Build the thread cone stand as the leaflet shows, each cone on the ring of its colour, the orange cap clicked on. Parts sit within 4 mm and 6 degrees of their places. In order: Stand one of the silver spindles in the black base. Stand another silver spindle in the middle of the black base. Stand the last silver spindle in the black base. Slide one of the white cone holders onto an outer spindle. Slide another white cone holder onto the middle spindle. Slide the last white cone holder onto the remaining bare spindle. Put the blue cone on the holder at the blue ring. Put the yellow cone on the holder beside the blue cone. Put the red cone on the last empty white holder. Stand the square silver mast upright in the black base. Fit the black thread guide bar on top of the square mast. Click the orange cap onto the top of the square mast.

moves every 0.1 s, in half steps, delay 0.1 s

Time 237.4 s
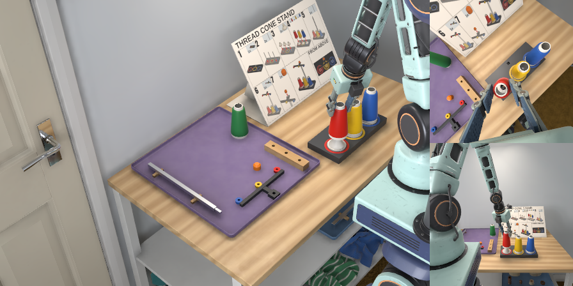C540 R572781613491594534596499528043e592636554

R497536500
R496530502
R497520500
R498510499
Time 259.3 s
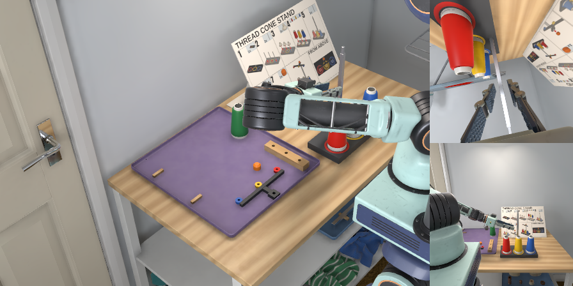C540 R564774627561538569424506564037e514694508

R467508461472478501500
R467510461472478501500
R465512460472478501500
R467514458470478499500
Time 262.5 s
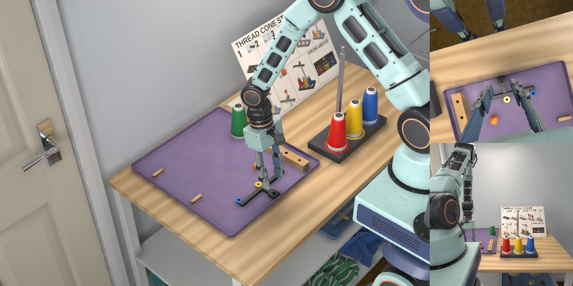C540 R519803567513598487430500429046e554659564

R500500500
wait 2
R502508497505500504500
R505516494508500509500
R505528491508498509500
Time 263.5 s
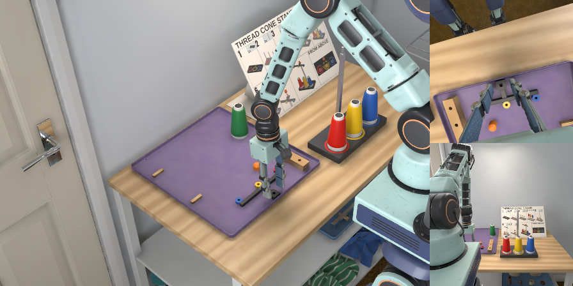C540 R520813566506600494430500428046e549662562

R500508500502500501471
R502504501
R502504501
hold
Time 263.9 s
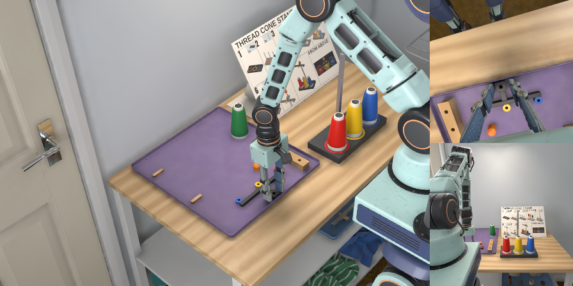C540 R520815566506600494430500428028e548663562

hold
R500482500500504500500
R500460500500510500500
R503446502500522500500
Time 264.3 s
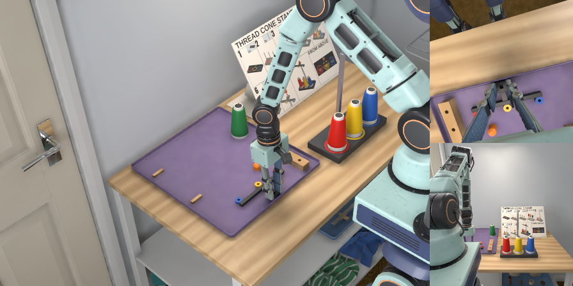C540 R520812566505600494429500430025e550660561

R506440505500536500500e530456481
R507440508498540499500e532456479
R509442512498540499500
R513444516500540500500
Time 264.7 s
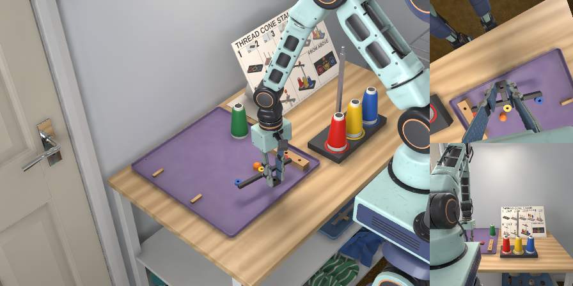C540 R521799567504600493413500451025e558650557

R515444517500540500500
R517444521500542500500
R517446524500542497500
R519448525500540497500
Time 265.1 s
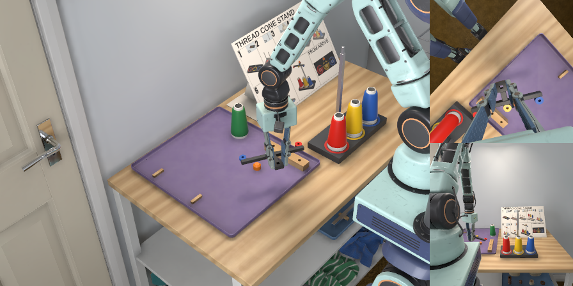C540 R524786572501600492402499481025e566642552

R520446526500540500500
R522450527500540500500
R523450529500540500500
R522452530500540500500
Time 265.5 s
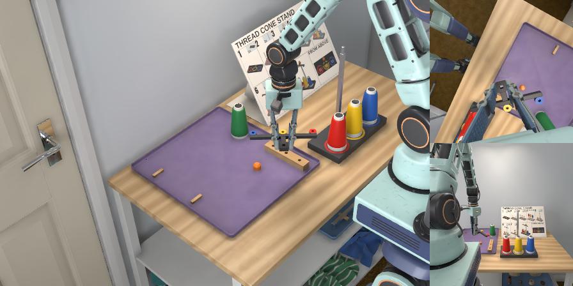C540 R529775578499600492401500512025e574636547

R525454530500540500500
R526454531501540498500
R527454534501540498500
R526456535500542500500
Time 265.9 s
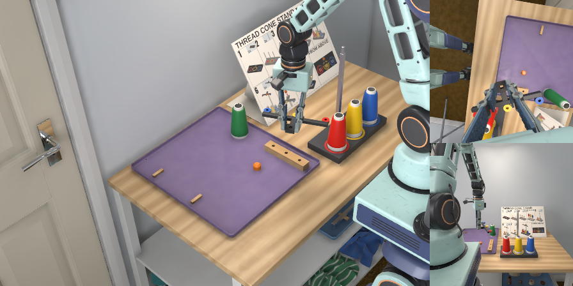C540 R534764584496600493409500542025e580632542

R526458535500540500500
R528458535498540499500
R528458535498540499500
R529460538501540498500
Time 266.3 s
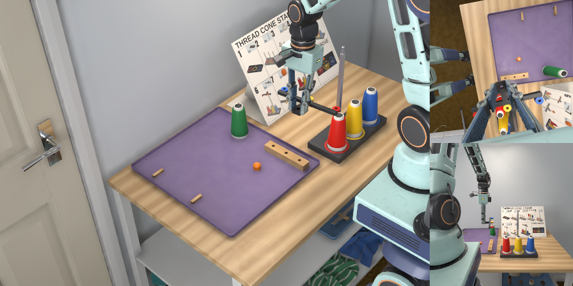C540 R540754592494600494427500568025e584630539

R530462536501540498500
R529460538500542500500
R530462539500542500500
R530464539501540498500
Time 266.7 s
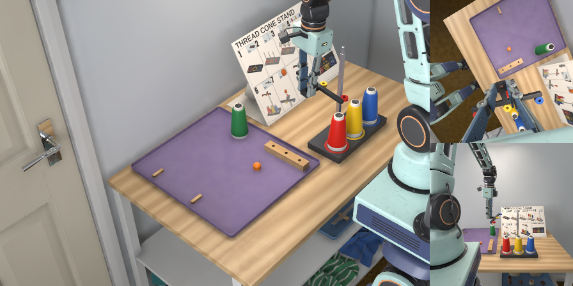C540 R547745601493600496451500587025e587629538

R532464540501540498500
R532466540500540500500
R533466542500540500500
R533470542501540498500
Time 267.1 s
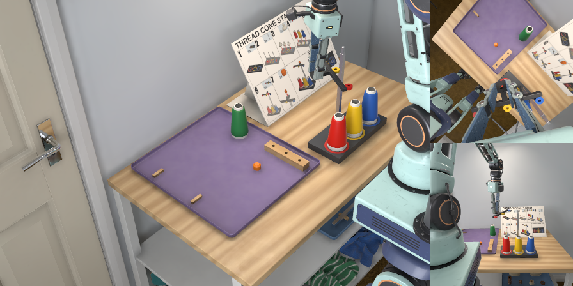C540 R554738610492600498481500598025e589629538

R532470540501540498500
R533472542500540500500
R534472544500540500500
R535476546500540500500
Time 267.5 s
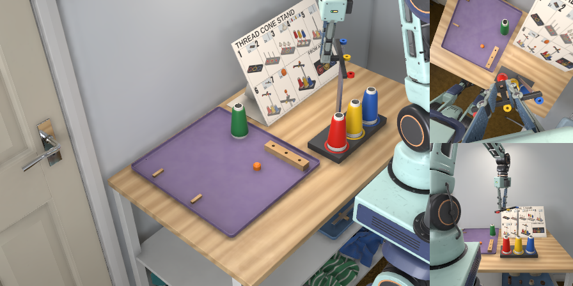C540 R562731619492600500511500599025e589629540

R537478547501542498500
R535482546501540498500
R537486547501540498500
R537498547502540501500
